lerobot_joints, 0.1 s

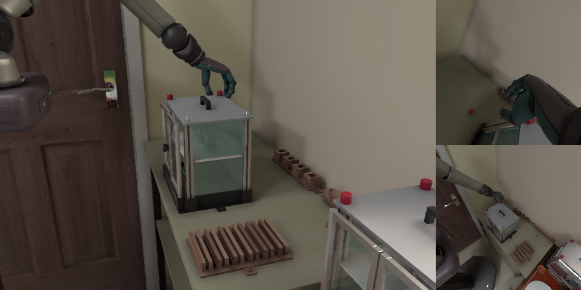R joints -49 53 -30 91 -40 2 72, 635 252 231, 14 -4 -99, 99 8 14, 29, tips 15 25 124, 21 69 125, 4 69 125, -13 69 122, -28 70 109. Torso joints 840. Base. Camera 282 -883 506, 27 90 -35, 96 -30 -1
{"j1.pos": -49.3, "j2.pos": 53.1, "j3.pos": -30.2, "j4.pos": 90.5, "j5.pos": -39.7, "j6.pos": 2.5, "j7.pos": 71.9, "grip.pos": 30, "thumb_x.pos": 14.7, "thumb_y.pos": 24.9, "thumb_z.pos": 124.2, "index_x.pos": 21.1, "index_y.pos": 68.6, "index_z.pos": 125.0, "middle_x.pos": 3.8, "middle_y.pos": 68.6, "middle_z.pos": 125.4, "ring_x.pos": -12.6, "ring_y.pos": 69.1, "ring_z.pos": 121.6, "little_x.pos": -27.9, "little_y.pos": 70.3, "little_z.pos": 108.8, "t1.pos": 840.2, "forward.pos": 0.0, "left.pos": 0.0, "turn_left.pos": 0.0}

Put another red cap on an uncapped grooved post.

{"j1.pos": -49.6, "j2.pos": 64.9, "j3.pos": -27.4, "j4.pos": 78.7, "j5.pos": -34.3, "j6.pos": 15.1, "j7.pos": 77.1, "grip.pos": 30, "thumb_x.pos": 14.6, "thumb_y.pos": 24.6, "thumb_z.pos": 124.5, "index_x.pos": 21.0, "index_y.pos": 69.4, "index_z.pos": 125.1, "middle_x.pos": 3.8, "middle_y.pos": 68.6, "middle_z.pos": 125.4, "ring_x.pos": -12.7, "ring_y.pos": 68.4, "ring_z.pos": 121.6, "little_x.pos": -27.9, "little_y.pos": 70.5, "little_z.pos": 108.8, "t1.pos": 839.7, "forward.pos": -0.2, "left.pos": 0.1, "turn_left.pos": 0.0}
